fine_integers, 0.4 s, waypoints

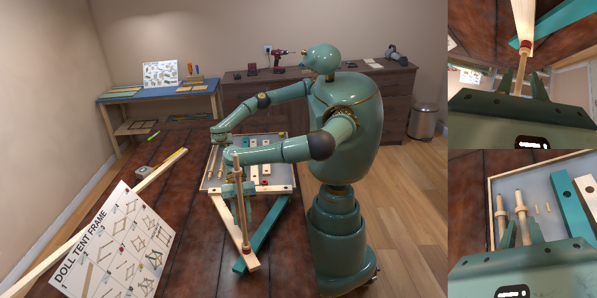R 587 -152 46, -1 -71 -71, -100 1 0, 27. L 437 592 160, -12 71 -70, -98 -18 -1, 34. Base. Camera 338 1314 825, 15 -87 -48, -99 -11 -12
58703,-15246,4608,17512,-17671,7205,2660,43739,59183,15995,-19282,16023,8057,3440,0,0,0

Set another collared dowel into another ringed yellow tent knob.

58769,-15245,2446,17522,-17667,7213,2660,43735,59185,15994,-19279,16009,8062,3440,5,-15,0
